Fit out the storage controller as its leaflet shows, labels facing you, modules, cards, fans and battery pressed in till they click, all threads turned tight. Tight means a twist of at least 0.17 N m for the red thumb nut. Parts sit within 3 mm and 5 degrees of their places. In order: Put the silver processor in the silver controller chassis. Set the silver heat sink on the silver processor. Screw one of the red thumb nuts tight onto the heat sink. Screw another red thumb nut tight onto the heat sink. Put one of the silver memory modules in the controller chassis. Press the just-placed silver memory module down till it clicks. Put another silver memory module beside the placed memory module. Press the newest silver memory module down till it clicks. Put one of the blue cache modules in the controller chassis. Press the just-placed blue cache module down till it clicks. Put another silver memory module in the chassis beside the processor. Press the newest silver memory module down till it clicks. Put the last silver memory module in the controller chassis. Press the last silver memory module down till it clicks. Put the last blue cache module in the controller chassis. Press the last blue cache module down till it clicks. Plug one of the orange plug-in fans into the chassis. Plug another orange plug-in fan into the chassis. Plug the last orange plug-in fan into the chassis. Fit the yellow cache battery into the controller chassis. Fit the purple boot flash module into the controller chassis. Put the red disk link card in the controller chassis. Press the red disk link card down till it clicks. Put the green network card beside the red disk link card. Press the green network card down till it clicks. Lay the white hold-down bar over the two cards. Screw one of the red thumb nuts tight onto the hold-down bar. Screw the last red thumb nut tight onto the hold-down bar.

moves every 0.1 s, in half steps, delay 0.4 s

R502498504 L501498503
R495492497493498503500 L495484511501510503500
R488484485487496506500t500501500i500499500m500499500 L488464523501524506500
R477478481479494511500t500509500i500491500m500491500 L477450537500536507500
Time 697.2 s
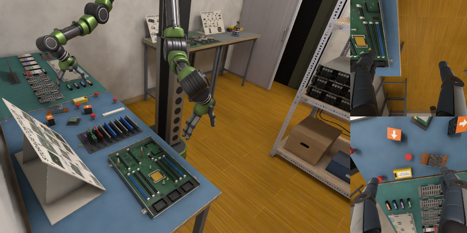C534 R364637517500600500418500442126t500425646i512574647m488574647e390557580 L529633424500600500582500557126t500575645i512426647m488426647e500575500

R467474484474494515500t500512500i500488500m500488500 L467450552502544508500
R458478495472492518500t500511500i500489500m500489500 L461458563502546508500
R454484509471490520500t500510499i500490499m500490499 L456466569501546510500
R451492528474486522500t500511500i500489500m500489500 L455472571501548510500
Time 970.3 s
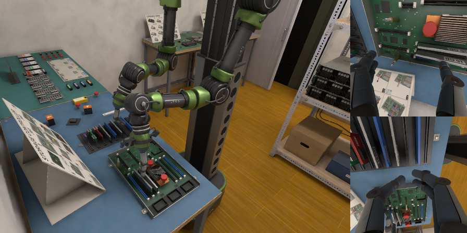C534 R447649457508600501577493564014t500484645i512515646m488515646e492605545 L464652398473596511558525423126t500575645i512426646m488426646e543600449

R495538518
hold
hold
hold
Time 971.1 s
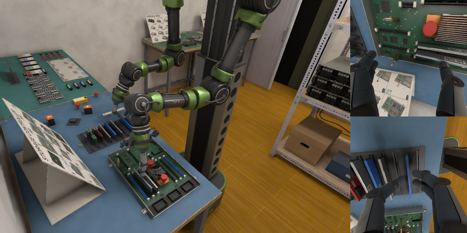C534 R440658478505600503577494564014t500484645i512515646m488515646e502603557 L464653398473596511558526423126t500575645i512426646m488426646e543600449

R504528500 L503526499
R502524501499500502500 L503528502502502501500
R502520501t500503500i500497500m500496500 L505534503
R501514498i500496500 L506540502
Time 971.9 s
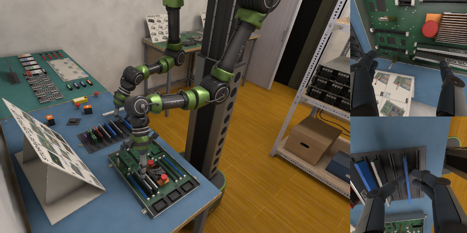C534 R441663479504600503578495563012t500486645i512514646m488513646e502603557 L464656398474596509558523422126t500576645i512426646m488426646e543599449

Rt500498500i500495500m500501500 L507526500513500506500t500495502
Rt500504498i500497498m500496498 Lt500495502
Rt500515492i500489494m500487494
Rt500526486i500482491m500480490 Lt500495503
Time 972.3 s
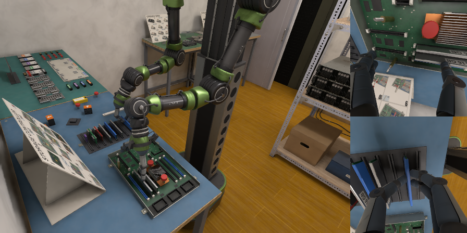C534 R441664478504600503578495563004t500489645i512510647m488509647e502603558 L464658398475597507558520421126t500578644i512426646m488426646e543599450

Rt500527484i500480490m500478489 L506524502t500494503
R499500494
R500500493
Rt500524486 Lt500493503
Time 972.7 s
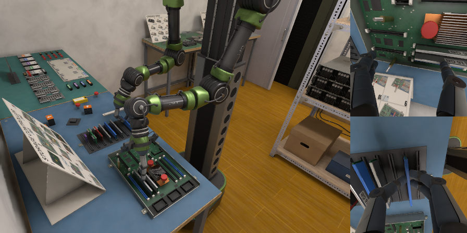C534 R441664478504600503578495563001t500490644i512508646m488508646e502603558 L464658398476597506559520422126t500577644i512426646m488426646e542599450

hold
Lt500493503
hold
Lt500492503
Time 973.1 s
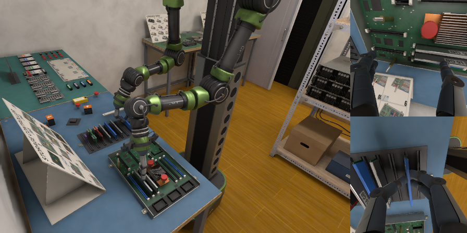C534 R440664478504600503578495563000t500491644i512508646m488508646e502603557 L464658398476597506559520422126t500577645i512426646m488426646e543599450

R500492496 L506520502
R500470496 L506508502
R503448483 L506500502
R511432457499500497500 L506496502t500492503
R519432429 L505494503
R529448402498500496500 L502490504t500493503
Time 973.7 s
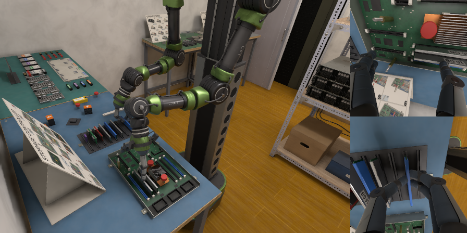C534 R441664478504600503578495563000t500491644i512508646m488508646e502603557 L464658398476597506559520422126t500576645i512426646m488426646e543600450

R535466385498500496500 L504474500
R537484374496500495500 L511446490t500498501
R537492370496500495500 L522426469t500504498
R538494368496500495500 L540428440t500506497
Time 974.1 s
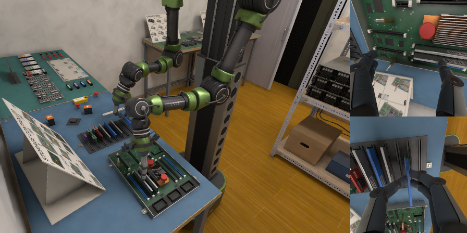C534 R442654470504600503577495563000t500491644i512508646m488508646e499604554 L465657398474596510558523422126t500573646i512426646m488426646e543600450

R539496366 L554444414
R539496366496500495500 L565462397t500504499
R539496366 L569472390
R538496368496500495500 L570478388t500501500
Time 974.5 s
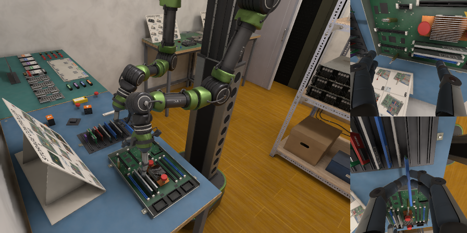C534 R448651450507600502577494563000t500491644i512508646m488508646e491605542 L467649395473596512558526423126t500570647i512426646m488426646e544600449

R536496367 L572480389
R535496369496500495500 L572480389
R536494367 L569480390
R538496368496500495500 L568482396
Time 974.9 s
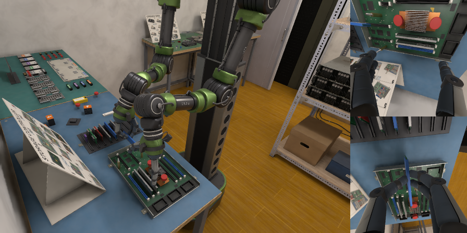C534 R454651428509600500577493563000t500491644i512508646m488508646e486603525 L477642379473595512558526423126t500575646i512426646m488426646e545599444

R536500371495500497500 L558484411
R536512376495500497500 L538490444
R529528393495500497500 L519492474
R521546428i500480489m500478488
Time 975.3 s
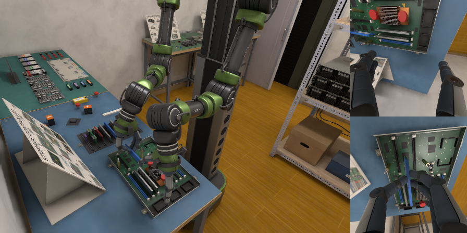C534 R460651407512599499577491563000t500491644i512508646m488508646e484597506 L488639361473595513558527423126t500575646i512426646m488426646e546597436

R511550464497500498500
R505538489
L500498504
hold
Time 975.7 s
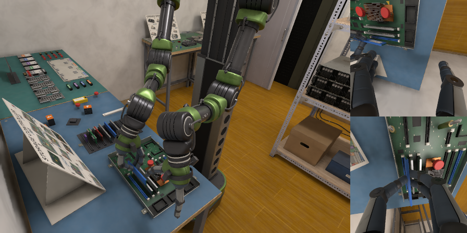C534 R466654387513599498577491563000t500491644i512508646m488508646e484586486 L495638351473595512558527423126t500575646i512426646m488426646e546595430

hold
hold
hold
hold
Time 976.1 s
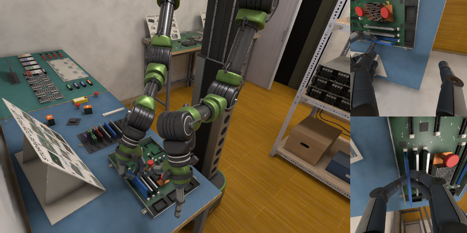C534 R467660383514599497577491563000t500491644i512508646m488508646e484580480 L495638351473596512558526423126t500575646i512426646m488426646e547595430

R498498506
R499496509
R498496511 L500496504
R499496509
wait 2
